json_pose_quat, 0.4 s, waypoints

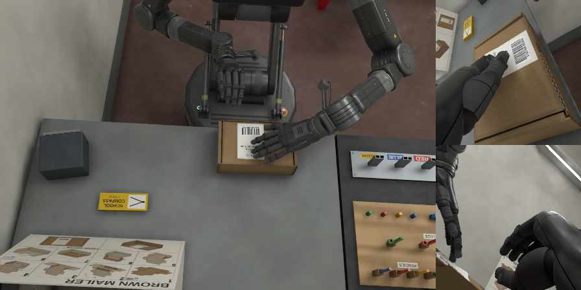R 398 -55 871, 95 5 -31, 29 20 94, 16, tips 15 31 124, 21 62 125, 4 62 125, -12 62 121, -27 65 109. L 504 97 816, 1 -1 -100, -19 98 -1, 26, tips 56 -104 74, 27 -144 97, 5 -145 110, -17 -144 97, -40 -120 88. Base. Camera 1014 -108 1920, -41 1 -91, -4 100 3
{"right": {"position": [0.398, -0.055, 0.871], "rotation": [0.440, 0.501, 0.636, 0.389], "gripper": 0.016, "thumb": [0.015, 0.031, 0.124], "index": [0.021, 0.062, 0.125], "middle": [0.004, 0.062, 0.125], "ring": [-0.012, 0.062, 0.121], "little": [-0.027, 0.065, 0.109]}, "left": {"position": [0.504, 0.097, 0.816], "rotation": [0.003, -0.093, 0.996, -0.005], "gripper": 0.026, "thumb": [0.056, -0.104, 0.074], "index": [0.027, -0.144, 0.097], "middle": [0.005, -0.145, 0.110], "ring": [-0.017, -0.144, 0.097], "little": [-0.040, -0.120, 0.088]}, "base": [0.000, 0.000, 0.000]}

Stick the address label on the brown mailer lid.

{"right": {"position": [0.403, -0.129, 0.883], "rotation": [0.429, 0.566, 0.588, 0.388], "thumb": [0.014, 0.031, 0.124], "index": [0.020, 0.062, 0.125], "little": [-0.028, 0.065, 0.109]}, "left": {"position": [0.496, 0.071, 0.816], "rotation": [-0.003, -0.093, 0.996, 0.016], "gripper": 0.020, "thumb": [0.056, -0.104, 0.075], "index": [0.027, -0.143, 0.097], "middle": [0.005, -0.135, 0.118], "ring": [-0.017, -0.145, 0.097], "little": [-0.040, -0.122, 0.085]}}
